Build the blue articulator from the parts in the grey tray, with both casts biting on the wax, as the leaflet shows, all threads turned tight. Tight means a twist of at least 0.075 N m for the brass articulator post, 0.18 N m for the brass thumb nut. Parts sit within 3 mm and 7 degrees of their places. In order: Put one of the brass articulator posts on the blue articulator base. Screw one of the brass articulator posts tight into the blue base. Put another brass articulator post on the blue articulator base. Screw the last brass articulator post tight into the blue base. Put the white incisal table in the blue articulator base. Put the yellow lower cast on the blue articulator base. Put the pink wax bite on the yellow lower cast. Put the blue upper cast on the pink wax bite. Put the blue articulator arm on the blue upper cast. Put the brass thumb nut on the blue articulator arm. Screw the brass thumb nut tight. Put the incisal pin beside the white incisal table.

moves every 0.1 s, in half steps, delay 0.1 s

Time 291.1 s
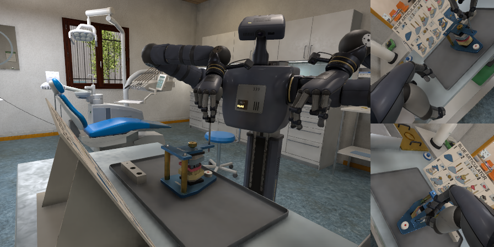C512 R521532424500600496458496409006t515536624i524554626m506559625r489542556l478542551e465481496 L580526393500600500593500536068t515495625i524412625m506412626r490460566l478461559e677506404

R501538502
R501540502
R500540500
R500536500i499494498m500493497r500501500
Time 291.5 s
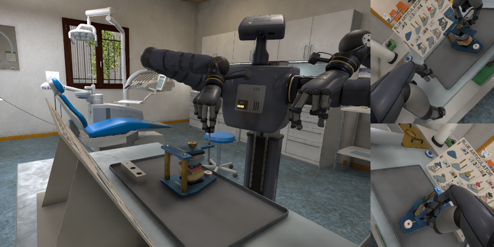C512 R521540425500600496458496409006t515536624i524554626m506559625r489542556l478542551e464483495 L580526393500600500593500536068t515495625i524412625m506412626r490460566l478461559e677506404

R500528500
R500522500
R500516500
R500512500
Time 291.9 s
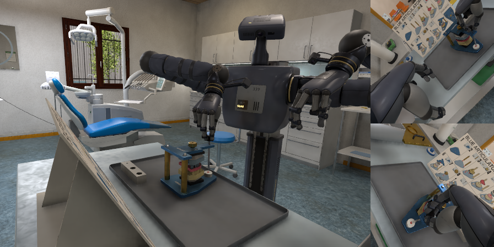C512 R521546424500600496458496409005t515536624i524553625m506559625r490543556l478542551e464487493 L580526393500600500593500536068t515495625i524412625m506412626r490460566l478461559e677506404

R500510500
R500508500
hold
R500502500501500502500
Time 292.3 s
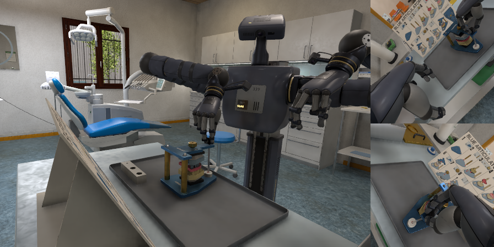C512 R521548424500600496458496409005t515536624i524553625m506559625r490543556l478542551e464488493 L580526393500600500593500536068t515495625i524412625m506412626r490460566l478461559e677506404

R502502499
R501502498502500501500
R501502498
R502502499501500502500
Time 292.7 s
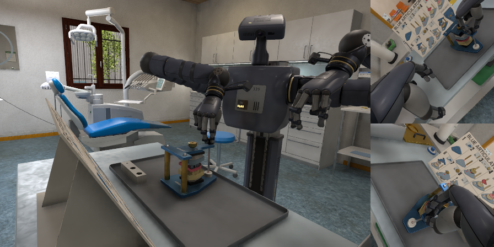C512 R522548424499600497458497409005t515536624i524553625m506559625r490543556l478542551e464488492 L580526393500600500593500536068t515495625i524412625m506412626r490460566l478461559e677506404

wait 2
Rt500505498i499497499m500496498
Rt500499500i500499500m500499500
Rt500499500i500502500m500502500
Rt500498500i500503500m500503500
Rt500497500i500505500m500504500
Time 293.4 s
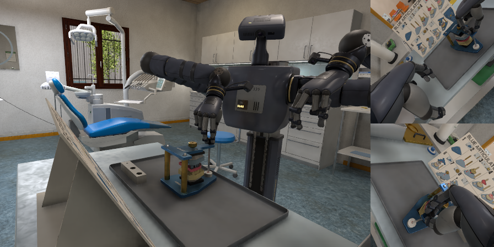C512 R522548424498600496458496409008t515534624i524554625m506560625r490543556l478542551e465488491 L580526393500600500593500536068t515495625i524412625m506412626r490460566l478461559e677506404

Rt500492500i501513500m500508500r500499502l500499501
R500500500i500512500r500500504l501497503
Rm501504500r500499505l500499504
Ri499503500r500499503l501498504
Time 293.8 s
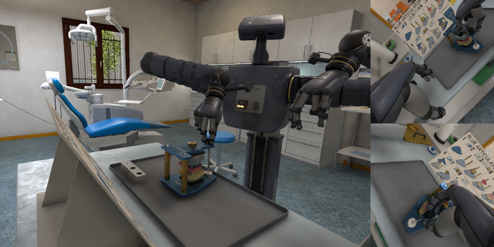C512 R522548424498600497458496409025t515527624i524566625m506568625r490542559l478540553e465488491 L580526393500600500593500536068t515495625i524412625m506412626r490460566l478461559e677506404

Rr500497504l501499506
R500498500502500499500r500498504l501499504
R500492500r500499504
R498484501l500500501
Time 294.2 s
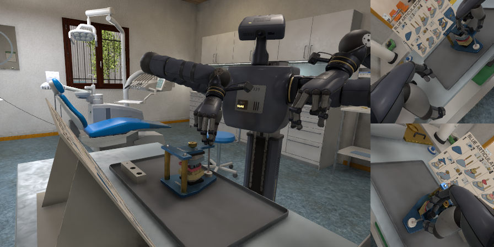C512 R522548424498600497458497409027t515526624i524568625m507568625r490540563l479539558e465488491 L580526393500600500593500536068t515495625i524412625m506412626r490460566l478461559e677506404

R495474506
R488464514502500499500t500491500i500509500m500509500r500500501e495474525
R475454528502496499500t500488500i500512500m500512500
R463446543500494500500m500510500
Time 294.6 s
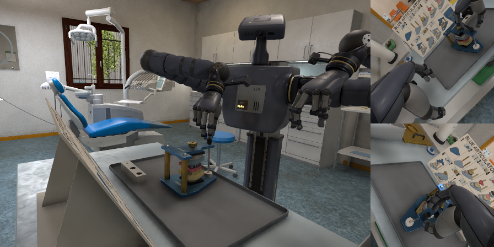C512 R520541426499600498459498409035t515522624i524572625m507572625r490540566l478539559e463483497 L580526393500600500593500536068t515495625i524412625m506412626r490460566l478461559e677506404

R450444557500492500500t500495500
R441448568502490499500
R435456574502490499500
R433470576502490499500e473514627
